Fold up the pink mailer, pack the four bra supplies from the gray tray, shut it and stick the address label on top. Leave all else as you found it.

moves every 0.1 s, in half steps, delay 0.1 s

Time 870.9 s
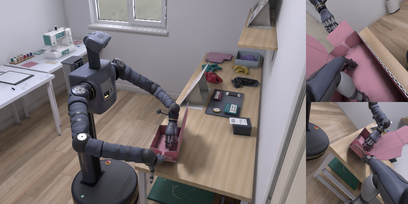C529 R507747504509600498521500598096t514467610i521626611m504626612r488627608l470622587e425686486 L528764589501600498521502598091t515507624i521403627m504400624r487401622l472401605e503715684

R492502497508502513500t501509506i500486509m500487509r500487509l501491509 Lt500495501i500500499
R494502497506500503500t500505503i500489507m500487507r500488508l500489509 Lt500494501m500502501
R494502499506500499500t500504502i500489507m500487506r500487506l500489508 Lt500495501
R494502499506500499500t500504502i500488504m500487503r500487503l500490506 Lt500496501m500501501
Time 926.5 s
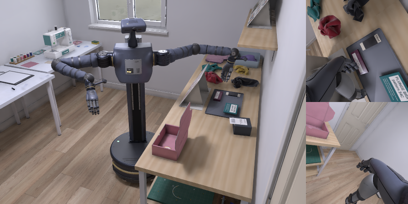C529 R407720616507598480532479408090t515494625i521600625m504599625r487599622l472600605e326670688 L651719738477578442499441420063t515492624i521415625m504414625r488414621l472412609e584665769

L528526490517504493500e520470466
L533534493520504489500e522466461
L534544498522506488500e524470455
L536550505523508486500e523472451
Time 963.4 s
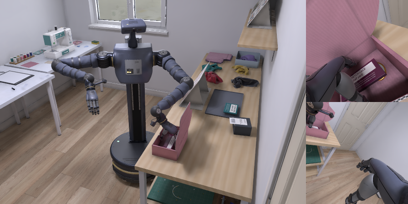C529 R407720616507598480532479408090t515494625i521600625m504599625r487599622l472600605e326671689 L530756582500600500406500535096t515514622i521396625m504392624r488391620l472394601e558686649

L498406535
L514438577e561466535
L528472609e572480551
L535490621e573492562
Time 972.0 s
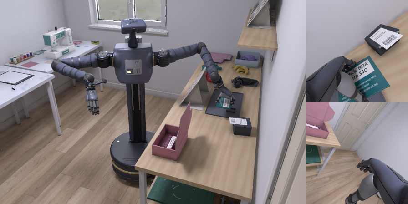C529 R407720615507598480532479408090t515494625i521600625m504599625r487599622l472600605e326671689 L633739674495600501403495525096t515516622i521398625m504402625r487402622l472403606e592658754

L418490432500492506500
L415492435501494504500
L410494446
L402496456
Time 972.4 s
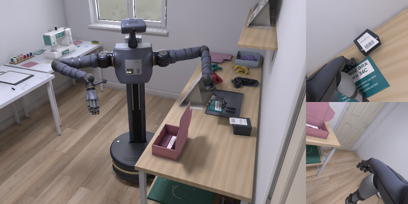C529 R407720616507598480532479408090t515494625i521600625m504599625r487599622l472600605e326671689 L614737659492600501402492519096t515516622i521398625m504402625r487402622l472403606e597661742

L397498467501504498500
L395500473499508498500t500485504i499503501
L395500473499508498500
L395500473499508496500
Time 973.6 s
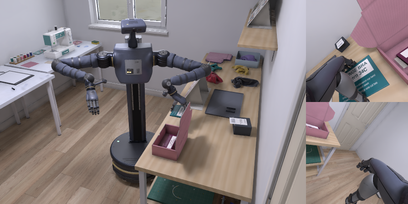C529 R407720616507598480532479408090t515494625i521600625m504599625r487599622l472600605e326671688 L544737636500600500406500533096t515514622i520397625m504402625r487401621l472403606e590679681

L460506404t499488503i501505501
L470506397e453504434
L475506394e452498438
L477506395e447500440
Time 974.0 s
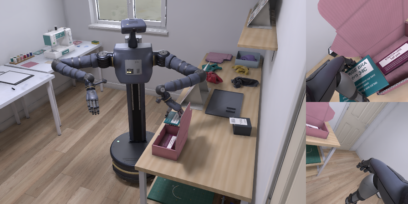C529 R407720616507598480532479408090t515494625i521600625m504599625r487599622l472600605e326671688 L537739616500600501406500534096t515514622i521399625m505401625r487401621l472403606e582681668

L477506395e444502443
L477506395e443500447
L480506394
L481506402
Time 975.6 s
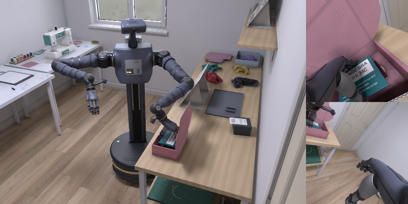C529 R407720615507598480532479408090t515494625i521600625m504599625r487599622l472600605e326671689 L530753582500600500406500534096t514514622i521397625m504402626r487400621l472403606e559687650

L499516502
L499512502
L500510500
hold
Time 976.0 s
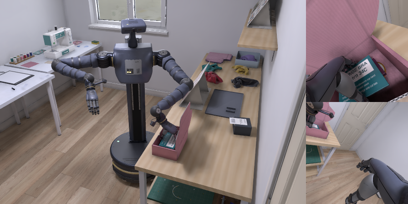C529 R407720616507598480532479408090t515494625i521600625m504599625r487599622l472600605e326671689 L530757582500600500406500534096t514514622i521397625m504402626r487401621l472403606e558689650

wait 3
Lt500492502m500504500r500502500
Lt500497501i500501500m500501500r500501500
Lt500501500i500499500m500499500r500499500l500499500
Lt500502499i500497499m500498500r500498500l500498499
Lt500503498i500497499m500497500r500497500l500498499
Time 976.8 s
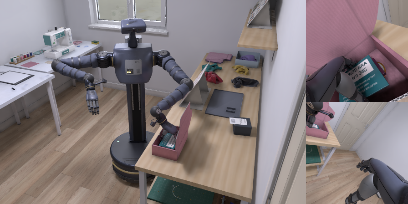C529 R407720616507598480532479408090t515494625i521600625m504599625r487599622l472600605e326671689 L530758582500600499406500534096t515516622i521397625m504400626r487400621l472403606e558689650

Li500498499
hold
Lt500497501m500494499r500494499l500496498
Lt500496502i500499499
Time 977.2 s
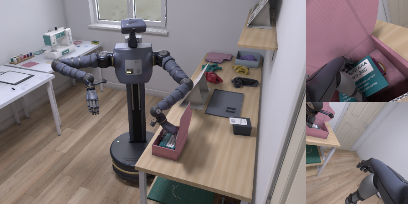C529 R407720616507598480532479408090t515494625i521600625m504599625r487599622l472600605e326671689 L530758582500600500406500534096t515518620i521394624m504397626r487396621l472402606e558689650

Lt500496502i500499500l500495497
Ll500495497
Lt501498501
Lt501498500l499496498
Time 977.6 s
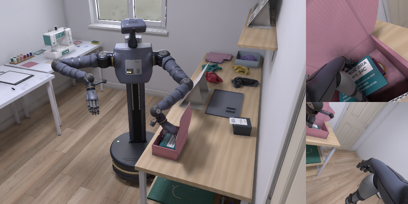C529 R407720616507598480532479408090t515494625i521600625m504599625r487599622l472600605e326671689 L530758582500600500406500534096t515515622i521393624m504393625r487392620l473398603e558689650

Lt501498500l499497498
hold
L500492500t500499500
L500480500t500501499l499497498
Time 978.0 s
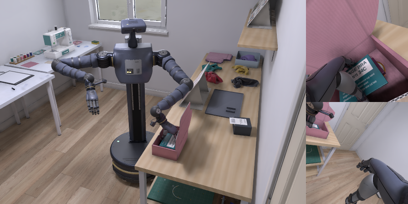C529 R407720616507598480532479408090t515494625i521600625m504599625r487599622l472600605e326671689 L530757582500600500406500534096t515514621i521393624m504393625r487392620l473398603e558689650

L496448501t499503499
L486420504500506500500t500500501
L471420519498522499500
L457436531496540499500e530464511
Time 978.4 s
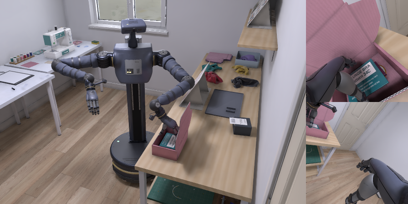C529 R407720616507598480532479408090t515494625i521600625m504599625r487599622l472600605e326671689 L527743584500600499409500541096t515515622i521393624m504393625r487392620l473397603e562683650

L451456539494552498500e533470516
L449474543494556498500e534482520
L449482545494556498500e533488522
L447480545492556498500e526486518
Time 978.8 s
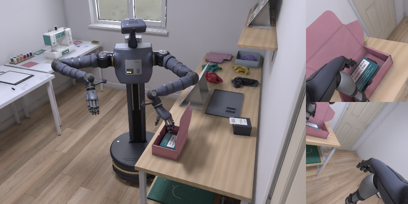C529 R407720616507598480532479408090t515494625i521600625m504599625r487599622l472600605e326671689 L515735593500600494433505574096t515514622i521393624m504393625r487392620l473397603e569678654

L447480545492556500500
L449482545494558500500
L449480543494558498500
L449480543494556498500
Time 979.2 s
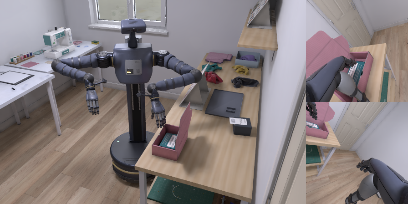C529 R407720616507598480532479408090t515494625i521600625m504599625r487599622l472600605e326671689 L505732601498599489467510594096t515514622i521393624m504393625r487392620l473397603e573676657

L449480543494556500500e520486518
L449482543494556500500e516480515
L449480543494556498500
L449480545494558498500
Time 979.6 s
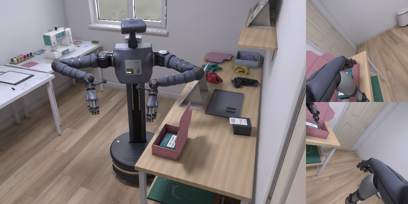C529 R407720616507598480532479408090t515494625i521600625m504599625r487599622l472600605e326671689 L492727612494599485515515598096t515514622i521393624m504393625r487392620l473397603e578672662

L449480543494558500500
L449482543494556500500
L449482543494556500500e503480503
L453482538494552498500
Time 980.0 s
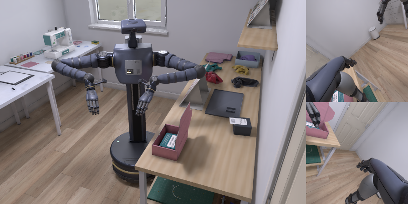C529 R407720616507598480532479408090t515494625i521600625m504599625r487599622l472600605e326671689 L481722622488598484555520581096t515514622i521393624m504393625r487392620l472397603e579669663

L470488524496532499500
hold
L500500500501502502500
L502500499
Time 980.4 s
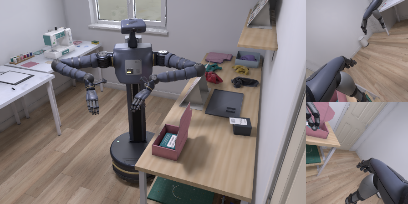C529 R407720616507598480532479408090t515494625i521600625m504599625r487599622l472600605e326671689 L476721625486598484567521572096t515514622i521393624m504393625r487392620l472397603e579667663

hold
hold
B500500493
B500500481
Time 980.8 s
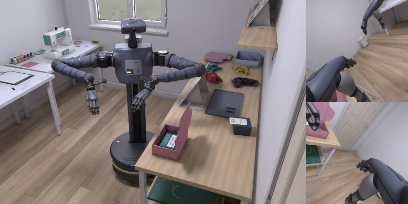C529 R407720616507598480532479408090t515494625i521600625m504599625r487599622l472600605e326671689 L477721625485598485567521571096t515514622i521393624m504393625r487392620l472397603e579667663

B500500467
R496500501 L496500501 B500500455
B500500445
B500500437
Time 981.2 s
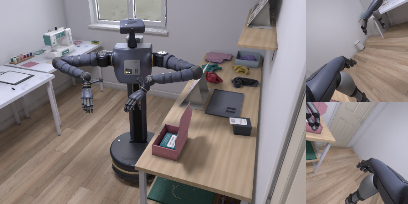C529 R394720622504598479522479405090t515494625i521600625m504599625r487599622l472600605e323671701 L464721624484598487574521564096t515514622i521393624m504393625r487392620l472396603e573668653

R500500502 B500500431
B500500428
B500500427
B500500427
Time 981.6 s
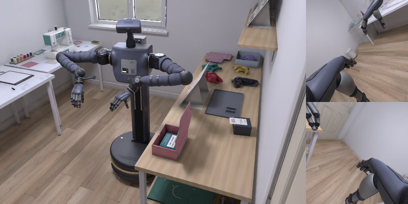C529 R372720639500598479501479402090t515494625i521600625m504599625r487599622l472600605e319671730 L441721625481598490586521547096t515514622i521393624m504393625r487392620l472396602e554668631

B500500431
B500500437
B500500446
B500500456
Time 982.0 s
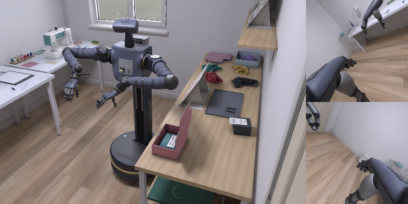C529 R355720659496598479481479404090t515494625i521600625m504599625r487599622l472600605e322671760 L420721632480598494594521528096t515514622i521393624m504393625r487392620l472396602e530668614

B500500467
R501500498 B500500480
L502500499 B501500493
R503498497 L504500499 B506500500
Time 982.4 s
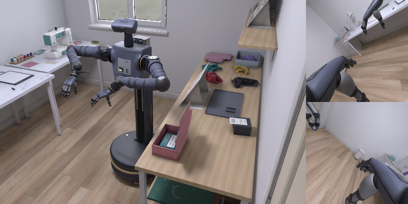C529 R349720669494598480472479406090t515494625i521600625m504599625r487599622l472600605e326671775 L411721636479598496596521520096t515514622i521393624m504393625r487392620l472396602e517668607

B515500502
R499502496 B525500503
B534500504
B543500505
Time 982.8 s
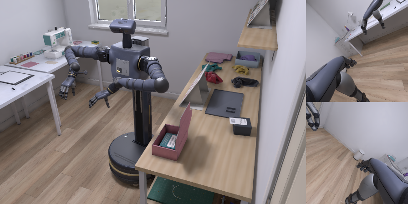C529 R345720659494598480473479406090t515494625i521600625m504599625r487599622l472600605e320671765 L407721627479598496596521520096t515514622i521393624m504393625r487392620l472395602e513668599

B550500505
R499500498 B556500506
B561500507
B565501507
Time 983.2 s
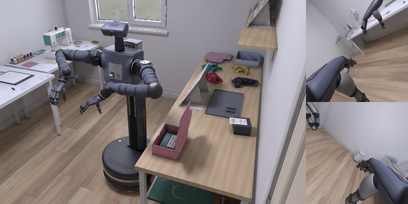C529 R335720640494598480474479406090t515494625i521600625m504599625r487599622l472600605e311671749 L398721608479598496595521522096t515514622i521393624m504393625r487392620l472395602e505668584

B567501507
L499500498 B567500505
B566500504
B563500506
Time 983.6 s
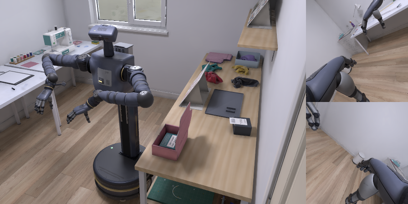C529 R321720611495598480476479405090t515494625i521600625m504599625r487599622l472600605e296671721 L385721581479598496595521523096t515514622i521393624m504393625r487392620l472395602e493668560

B559501507
B554500506
B547500504
B539500503
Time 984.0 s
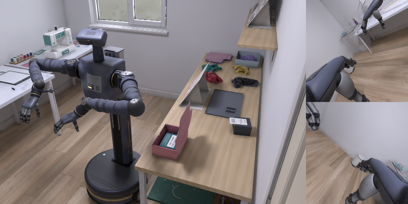C529 R310720587495598480478479405090t515494625i521600625m504599625r487599622l472600605e282671695 L374721558480598495594521525096t515514622i521393624m504393625r487392620l472395602e483668538

B530500504
B521500502
B511500501
B503500502
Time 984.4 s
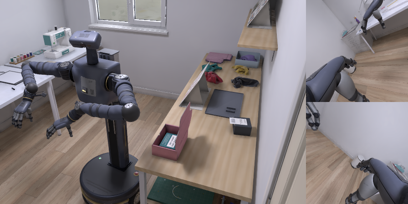C529 R305720575495598480479479405090t515494625i521600625m504599625r487599622l472600605e275671681 L369721547480598495594521526096t515514622i521393624m504393625r487392620l472395602e477668526

B499500506
B499500513
B500500521
B500500528
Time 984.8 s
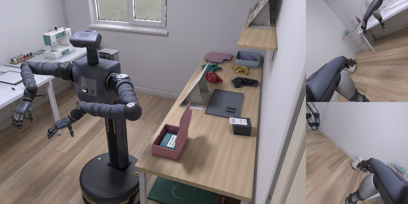C529 R307720573496598479481479404090t515494625i521600625m504599625r487599622l472600605e274671678 L372721546480598494593521528096t515514622i521393624m504393625r487392620l472395602e479667527

R501500496 L502502498 B500500534
B499500540
L502498502 B499500546
B499500552
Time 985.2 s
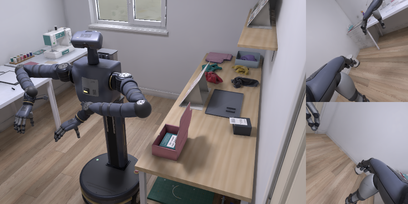C529 R316720562498598479492479403090t515494625i521600625m504599625r487599622l472600605e272671663 L384721542480598492590521539096t515514622i521393624m504393625r487392620l472395602e491668535

R502500500 B500500557
L502500498 B500500562
B499500567
R502500500 B499500571
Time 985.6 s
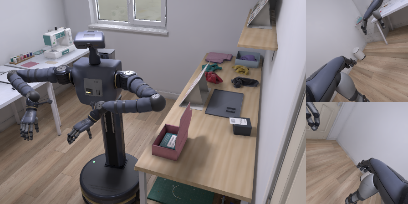C529 R334720546502598479510479403090t515494625i521600625m504599625r487599622l472600605e271671639 L403721539482598489581521554096t515514622i521393624m504393625r487392620l472395602e510667550

B499500574
B499500577
L500500500500498500500 B499500579
B499500581
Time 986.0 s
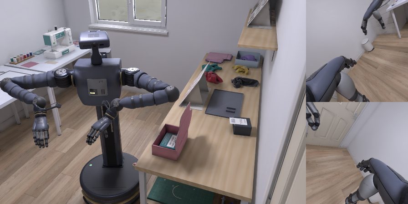C529 R359720531507598480532479408090t515494625i521600625m504599625r487599622l472600605e277671608 L429721540485598485566521572096t515514622i521393624m504393625r487392620l472395602e529667575

B499500582
B499500583
B499500583
B499500582
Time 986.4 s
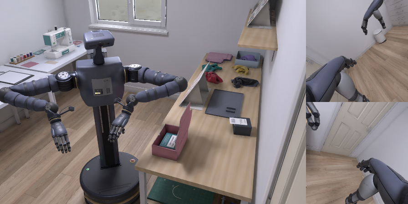C529 R390720522511598482554479419090t515494625i521600625m504599625r487599622l472600605e291671575 L455721548490598482546521586096t515514622i521393624m504393625r487392620l472395602e543668607

B499500580
B499500579
B499500577
B500500573
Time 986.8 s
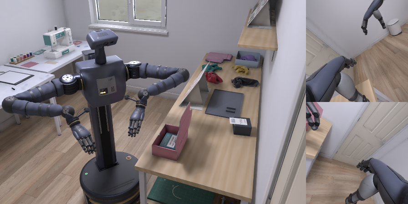C529 R426720521516598486575479437090t515494625i521600625m504599625r487599622l472600605e319671542 L480721564495598479520521596096t515514622i521393624m504393625r487392620l472395602e549668650

B500500569
B499500566
B499500561
B499500556
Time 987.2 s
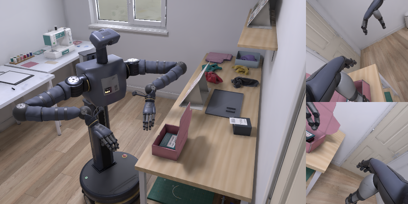C529 R451720527518598490586479453090t515494625i521600625m504599625r487599622l472600605e342671526 L496721580499598479500521598096t515514622i521393624m504393625r487392620l472395602e546668678

B499500550
R499500498 B499500545
B500500539
B500500532
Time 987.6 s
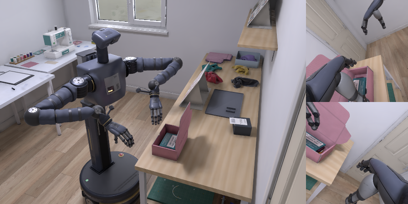C529 R466720533519598492591479465090t515494625i521600625m504599625r487599622l472600605e356671519 L504721592502598479488521597096t515514622i521393624m504393625r487392620l472395602e542668693

L499500498 B500500525
R497500499 B500500519
B500500512
L497500499500502500500
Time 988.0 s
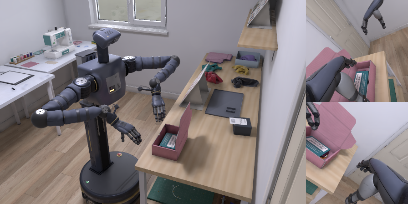C529 R474720537520598494594479472090t515494625i521600625m504599625r487599622l472600605e368671514 L508721599504598479480521596096t515514622i521393624m504393625r487392620l472395602e537668704

hold
L500500500
hold
hold
L521506512488478508500t500499501i500501500r500501501l500499500
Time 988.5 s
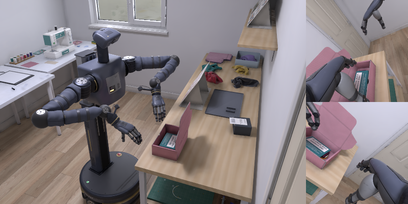C529 R474720537520598494594479472090t515494625i521600625m504599625r487599622l472600605e368671514 L507721599503598479481521596096t515514622i521393624m504393625r487392620l472395602e537668704

L542514523478454516500
L550518529475446519500
L550518529473446520500i500499500
L547516526472446518500
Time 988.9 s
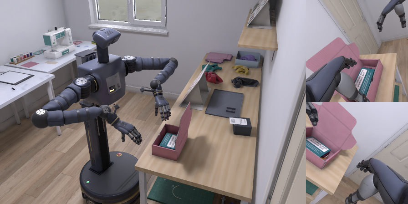C529 R474720537520598494594479472090t515494625i521600625m504599625r487599622l472600605e368671514 L515723602501594467454530584096t515513623i521394624m504393625r487393621l472395602e534677713

L547516524474444518500e482538528
L547518524475446519500
L547516526472446518500
L543512527470446517500
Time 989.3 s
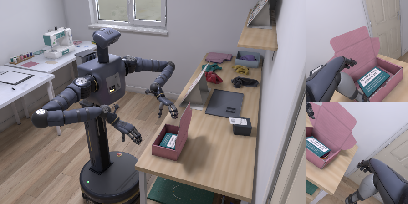C529 R474720537520598494594479472090t515494625i521600625m504599625r487599622l472600605e368671514 L527727608506585448418534546096t515513623i521393624m504393625r487393621l472395601e528689721

R505500496501502497500 L541508526469448515500
R534504471512514487500 L537502527467450514500
R565510445523526475500 L535498526463450511500e489532498
R580512433529530469500 L532494525462450507500e492532490
